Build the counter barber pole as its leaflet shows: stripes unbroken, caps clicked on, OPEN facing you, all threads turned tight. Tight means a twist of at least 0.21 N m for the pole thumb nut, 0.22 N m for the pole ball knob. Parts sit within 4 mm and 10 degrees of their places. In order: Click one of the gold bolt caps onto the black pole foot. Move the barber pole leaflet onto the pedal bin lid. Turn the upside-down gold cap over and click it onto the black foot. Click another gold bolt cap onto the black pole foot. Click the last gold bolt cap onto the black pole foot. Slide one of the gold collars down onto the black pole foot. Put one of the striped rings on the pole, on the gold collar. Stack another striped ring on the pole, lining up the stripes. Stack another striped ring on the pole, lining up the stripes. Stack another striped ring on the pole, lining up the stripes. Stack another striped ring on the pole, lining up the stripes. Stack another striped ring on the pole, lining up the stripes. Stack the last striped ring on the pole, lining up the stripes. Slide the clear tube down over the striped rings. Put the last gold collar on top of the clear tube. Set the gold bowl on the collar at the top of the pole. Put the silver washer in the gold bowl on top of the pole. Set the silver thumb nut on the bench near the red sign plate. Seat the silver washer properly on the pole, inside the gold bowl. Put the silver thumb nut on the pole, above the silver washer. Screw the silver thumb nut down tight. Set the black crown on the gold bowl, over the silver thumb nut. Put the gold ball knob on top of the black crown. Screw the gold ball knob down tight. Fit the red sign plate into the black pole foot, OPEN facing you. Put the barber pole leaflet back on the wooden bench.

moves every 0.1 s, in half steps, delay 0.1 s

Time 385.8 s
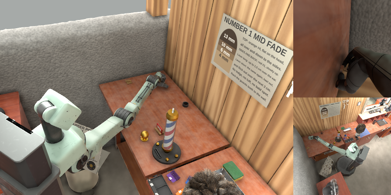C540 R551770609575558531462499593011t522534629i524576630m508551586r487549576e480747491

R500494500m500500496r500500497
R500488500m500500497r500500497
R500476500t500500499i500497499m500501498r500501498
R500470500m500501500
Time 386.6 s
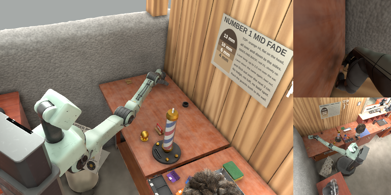C540 R551763609575559531462500593012t522533628i523576631m508553581r487550572e480744492

R500498500
hold
hold
R500496500
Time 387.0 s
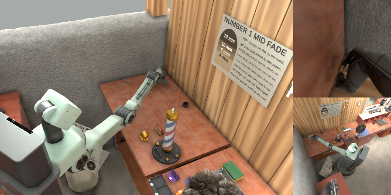C540 R551763609575559531462500593012t522533628i523576631m508553581r487550572e480744492

R500490500e500490500
R500482500e501482501
R500476500e500478500
R499472499e500472500
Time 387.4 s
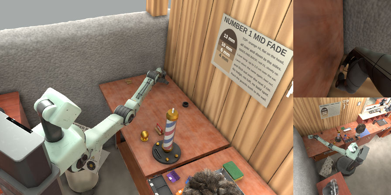C540 R551760609575558531462500593012t522533628i523576631m508553581r487550572e480741492

R499466499e500464500
R500460500e500458500
R500456500e501456501
R500450500e501452501
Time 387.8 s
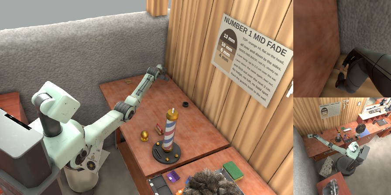C540 R551752609575558531462500593012t522533628i523576631m508553581r487550572e480732492

R500442500e501448501
R499448499e501452501
R499458499e501458499
R500460500e501456499
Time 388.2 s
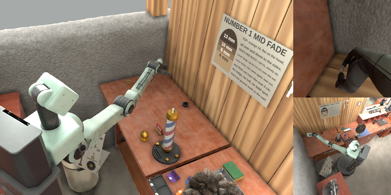C540 R551741609575558531462500593012t522533628i523576631m508553581r487550572e480724492

R501454499e501452501
R501452499e500454500
R500454500e500456500
R500460500e500458500
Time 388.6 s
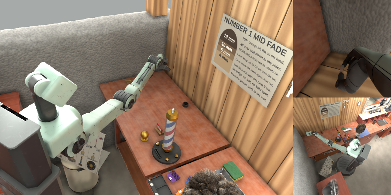C540 R551730609575558531462500593012t522533628i523576631m508553581r487550572e480712492

R500460500e500458500
R500456500e500456500
R499458499e500458500
R499456499e500458500
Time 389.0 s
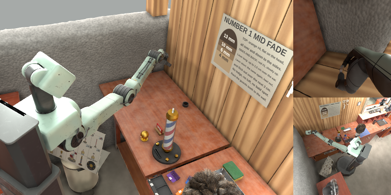C540 R551721609575558531462500593012t522533628i523576631m508553581r487550572e480702492

R500454500e500454500
R500452500e500452500
R500458500e500456500
R500458500e500456500
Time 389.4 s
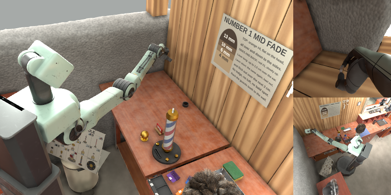C540 R551711609575558531462500593012t522533628i523576631m508553581r487550572e480692492

R500454500e500456500
R500456500e500458500
R499460499e500460500
R499460499e500458500
